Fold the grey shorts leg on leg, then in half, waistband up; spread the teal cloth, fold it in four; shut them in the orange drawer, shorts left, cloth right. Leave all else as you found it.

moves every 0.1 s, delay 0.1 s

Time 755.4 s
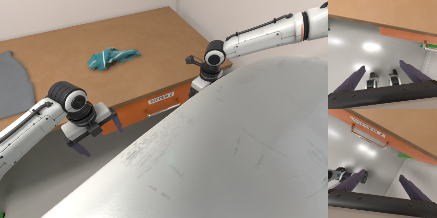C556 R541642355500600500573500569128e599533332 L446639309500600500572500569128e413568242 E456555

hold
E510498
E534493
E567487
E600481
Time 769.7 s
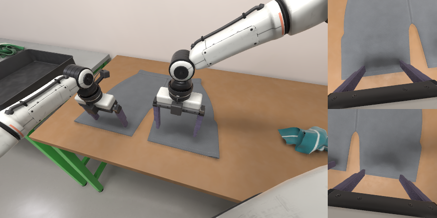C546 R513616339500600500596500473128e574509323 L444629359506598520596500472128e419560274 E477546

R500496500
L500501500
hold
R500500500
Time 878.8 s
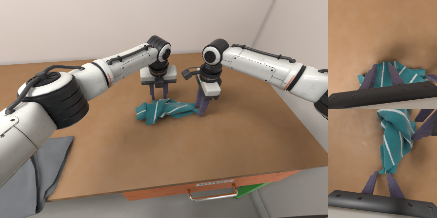C551 R538629357500600500489500599038e592556303 L495628373498598519599500511040e453552300 E495550

R498506500 L499508500
hold
hold
hold
hold
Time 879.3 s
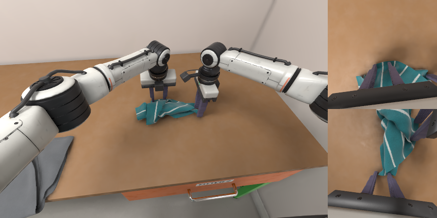C551 R538631357500600499489501599038e590557304 L495631373498598519599500511040e454554299 E495550

R500501500 L500501500
R500502500 L500503500
R500503500 L500505500
R500503500 L500504500
R500503500 L500504500
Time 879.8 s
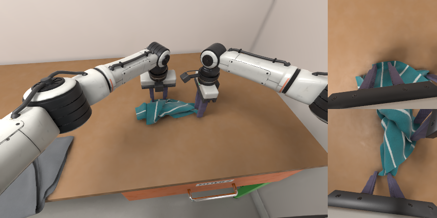C551 R538632357500600499489501599038e590557303 L495632373498598519599500511040e454554299 E495550

R500503500500500500497 L500505500
R501503500500500500508 L500506499
R501504500
L500505500
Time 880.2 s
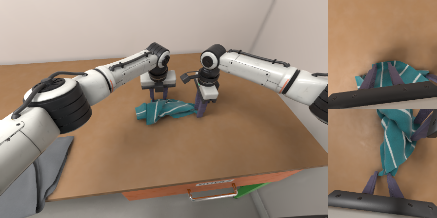C550 R538633357500600500489500599035e590558304 L495632373499598519599499510040e454555299 E495550

hold
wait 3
R502504500
R503504499 L499504501
R505504498
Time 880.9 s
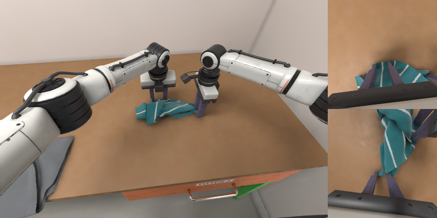C550 R538633357500600500489500599035e591558304 L495632373499598519599499511040e454554299 E495550

R507504497 L500505502
R507504497 L500504502
R506504498 L499504502
R506504498 L499505502
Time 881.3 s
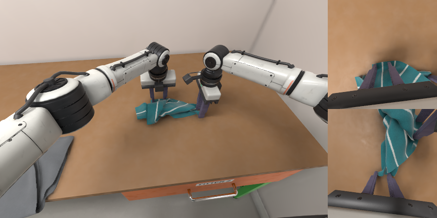C550 R540633356499600501489499599036e593558303 L495632374499598519599499510040e455554299 E495550

R507504497 L499504502
R506504497499500499494 L499504502500499501492
R504504498
R503504498499500499490 L499505501500500501490
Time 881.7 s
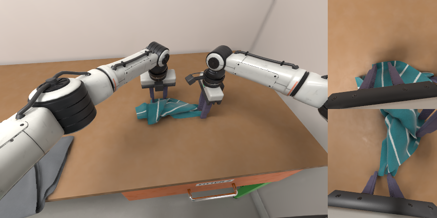C550 R542633356499600501489499599036e595558302 L495632375499598519599499511040e457554299 E495550

R503504497
R503504497499501500490 L498504500500500501492
hold
R502504497498500499494 L498505499500500502496
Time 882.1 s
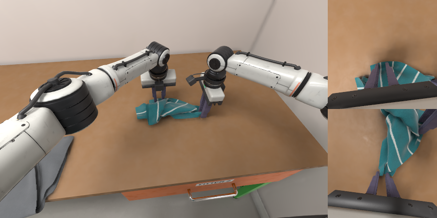C550 R542633355499600501489499599023e596558301 L495632375499598519599499511023e457554299 E495550

hold
R502504497499500499495 L498505499499500501494
R502504497
R502504497499500500497 L498504499499500501496
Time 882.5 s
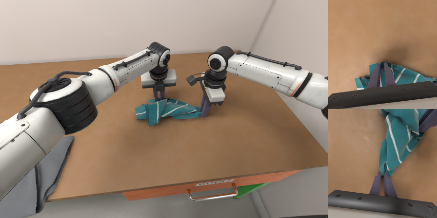C550 R543633354499600501490499599012e596558301 L495632375498598520599499511013e457554299 E495550

R502504497
R502504497499500499497 L498505500500500501497
R502504497
R502504498 L498504500499499501495
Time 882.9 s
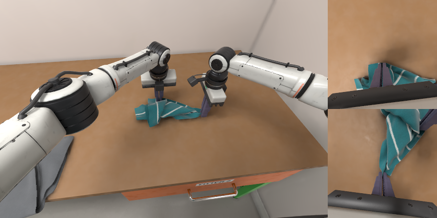C550 R543633354499600501489499599004e597558300 L496632375498598520599500510004e458554299 E495550

R502504498
L498505499
L498505499500500500500
L498504500
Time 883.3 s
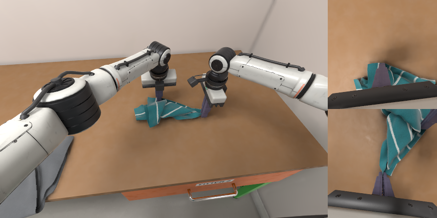C550 R543633353499600501489499599003e597558300 L495632375498598519599500511000e459554299 E495550

hold
hold
hold
L498498501500500501510
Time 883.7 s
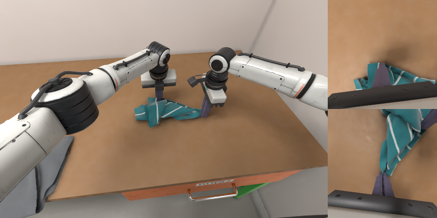C550 R543633353499600501489499599003e597558300 L495632375498598519599499511000e458554299 E495550

L496494501
R502503498 L494493502501500501500
L493493503501500501529
L488496505501500501500
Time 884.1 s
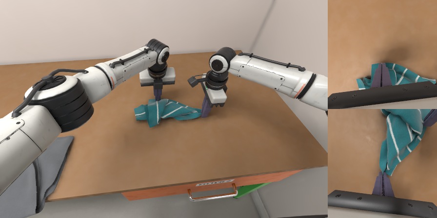C551 R543632353499600501489499599003e598558300 L494630375497598520599501511012e455553299 E495550

L486499506501500500517
L487502504501500500500
L492504502
L496507502501500500500
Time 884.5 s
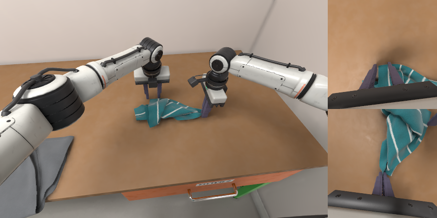C551 R544632353500600501490499599003e598558300 L488629377497598522599501511040e451553300 E495550

L499509501
L500507500
hold
hold
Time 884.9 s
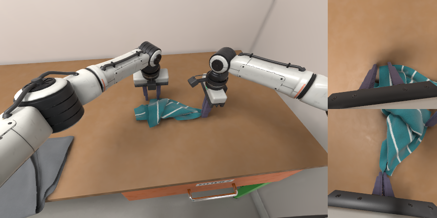C551 R543632353500600501490499599003e598558300 L488632377497597522599501511040e450555300 E495550

hold
L500501500
L500503500
L500505500
L500507500
L500508500
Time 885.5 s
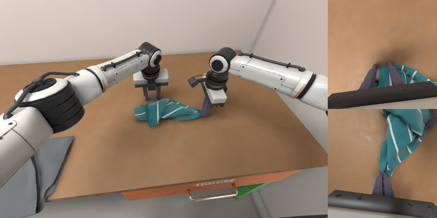C550 R544633353500600501490499599003e598558300 L488632378497597523599500511040e450555300 E495550

L500507500
hold
hold
L500506500
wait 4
R500504500499500500500
hold
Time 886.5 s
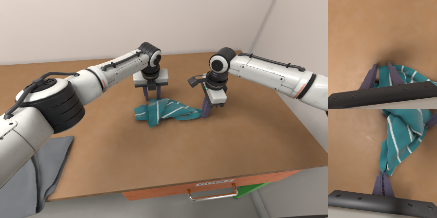C550 R544633353500600501490499599003e598558300 L488632378497597523599500511040e450555300 E495550

hold
L500506500499500501495
hold
hold
